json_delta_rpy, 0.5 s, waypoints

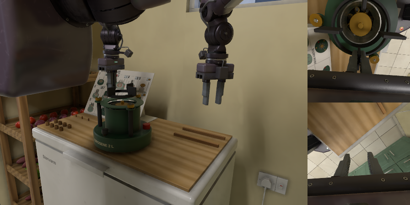R 459 -321 243, -1 1 -100, 74 -67 -1, 39. L 482 106 243, 0 1 -100, -99 10 0, 6. Base. Camera -220 -451 407, 86 44 -25, 46 -89 2

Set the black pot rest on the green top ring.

{"right": {"position": {"x": 0.1, "y": 0.8, "z": 0.5}}, "left": {"position": {"x": -0.4, "y": -5.4, "z": -19.7}, "rotation": {"roll": -0.3, "pitch": 0.0, "yaw": -1.2}, "grip": 0.00}, "base": {"forward": -0.1, "left": 0.1, "turn_left": 0.0}}
